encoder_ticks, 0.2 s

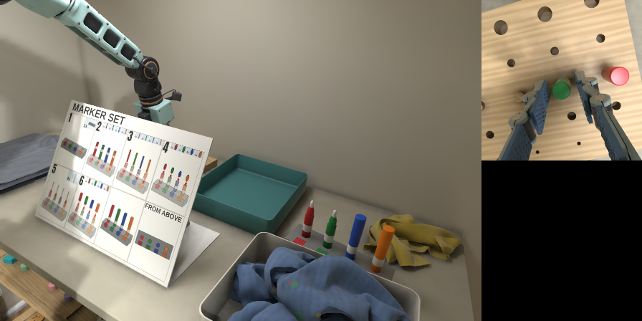R joints -31 59 -29 77 32 37 -2, 682 137 66, 26 -2 -97, -6 -100 0, 37. Torso joints 395. Base. Camera -10 -490 494, 80 41 -44, 48 -87 6
1695,2717,1722,2928,2414,2466,2020,37,395,0,0,2048

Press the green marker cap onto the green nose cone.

1695,2716,1722,2928,2414,2466,2020,37,395,0,0,2048
